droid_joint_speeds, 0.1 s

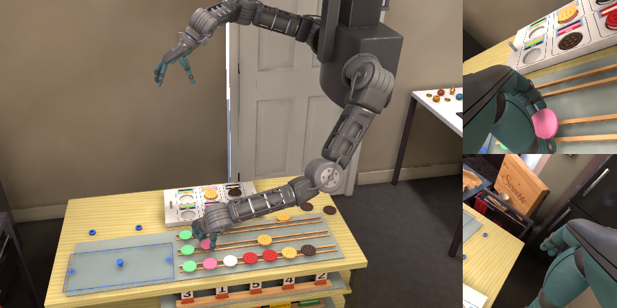R joints 107 18 -92 80 -108 79 -116, 636 -9 488, 0 0 -100, 100 0 0, 96, tips 15 -12 123, 21 106 124, 4 106 125, -13 107 122. L joints 30 24 -10 53 62 -74 -80, 584 331 37, -1 0 -100, -42 91 1, 41, tips 15 -18 124, 23 -75 125, 6 -74 126, -10 -40 64. Torso joints 565. Base. Camera 674 1425 1095, -13 -83 -54, -99 16 -1

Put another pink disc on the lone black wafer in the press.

[0.00, -0.01, 0.00, -0.01, 0.00, 0.00, 0.00, 0.00, 0.000, 0.000, 0.000, 0.000, 0.000, 0.000, 0.000, 0.000, 0.000, 0.000, 0.000, 0.000, -0.34, -0.07, -0.08, 0.81, -0.19, 0.02, 0.67, 0.73, 0.000, 0.000, 0.000, 0.000, 0.000, 0.000, 0.000, 0.000, 0.000, 0.000, -0.001, -0.017, 0.000, 0.000, 0.000, 0.00]
